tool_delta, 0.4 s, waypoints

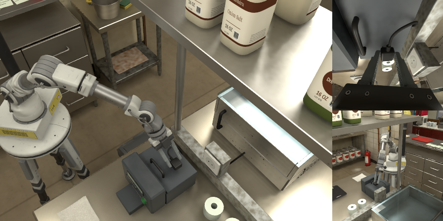R 30 1017 569, 40 88 -26, 78 -17 60, 37. Camera 2051, 0 78 62, 100 0 0

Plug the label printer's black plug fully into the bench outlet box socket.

R498500495500500500463
